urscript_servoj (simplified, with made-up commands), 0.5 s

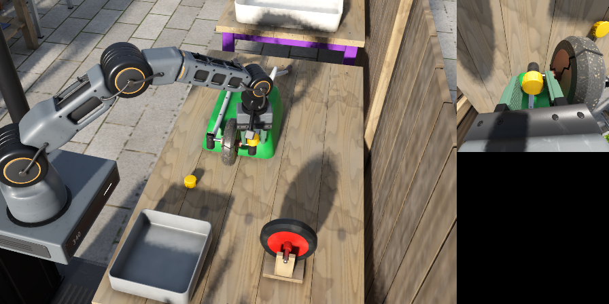R joints -37 51 63 0 65 -70, 530 356 158, 1 1 -100, -96 -29 -1, 43. Torso joints 463. Camera 722 -634 1026, -19 71 -68, 96 27 1
servoj([-0.6476, 0.8960, 1.1071, 0.0017, 1.1296, -1.2199])
rq_move(139)
set_torso([0.463])

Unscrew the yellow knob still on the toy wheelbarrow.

servoj([-0.6483, 0.8985, 1.1014, -0.0010, 1.1400, -0.1131])
